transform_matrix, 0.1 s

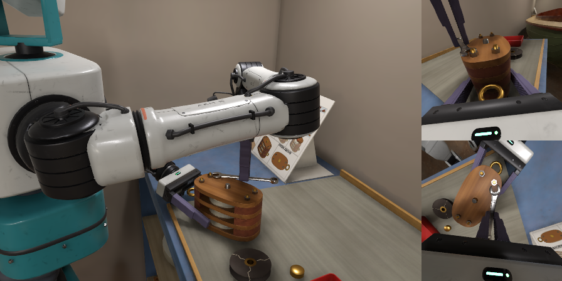R 508 -81 132, 0 0 -100, 77 64 0, 13. L 437 -60 34, 25 -92 -31, -97 -26 -1, 98. Base. Camera -59 -652 552, 58 72 -38, 79 -62 1
right matrix: -0.644 0.765 0.004 0.508 0.765 0.644 -0.004 -0.081 -0.005 0.001 -1.000 0.132; gripper: 0.013
left matrix: 0.075 -0.966 0.247 0.437 -0.299 -0.258 -0.919 -0.060 0.951 -0.005 -0.308 0.034; gripper: 0.098
base: 0.000 0.000 0.000

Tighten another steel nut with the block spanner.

right matrix: -0.677 0.736 0.004 0.510 0.736 0.677 -0.004 -0.087 -0.005 0.001 -1.000 0.153; gripper: 0.000
left matrix: 0.082 -0.964 0.252 0.438 -0.298 -0.265 -0.917 -0.059 0.951 0.000 -0.309 0.034; gripper: 0.088
